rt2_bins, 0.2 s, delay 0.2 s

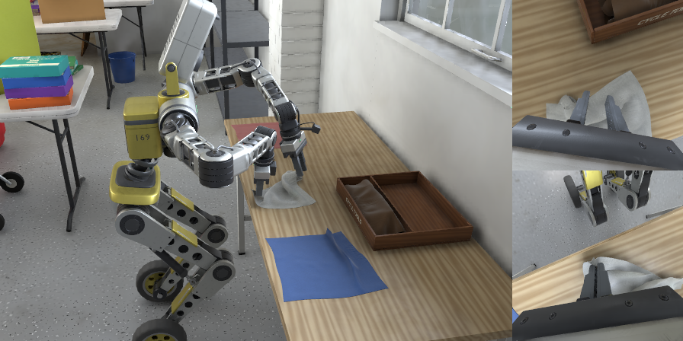R 289 -234 48, -5 18 -98, 15 97 17, 2. L 445 -162 73, 26 -14 -95, -53 -85 -2, 29. Base. Camera 54 -1626 866, 14 87 -47, 99 -16 0

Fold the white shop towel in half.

0 128 127 128 132 127 135 254 128 113 124 124 123 130 194 128 128 128
